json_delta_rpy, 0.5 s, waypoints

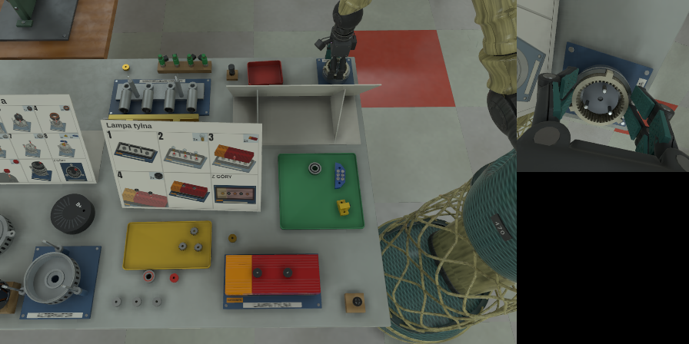R 271 -700 52, 1 0 -100, -30 -95 -1, 77. Base. Camera 789 74 1146, -12 -39 -91, -95 31 0

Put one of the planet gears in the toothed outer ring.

{"arm": {"position": {"x": 0.0, "y": -0.1, "z": -1.6}, "rotation": {"roll": -0.2, "pitch": 0.1, "yaw": 0.0}, "grip": 0.78}, "base": {"forward": 0.7, "left": 0.0, "turn_left": 0.0}}
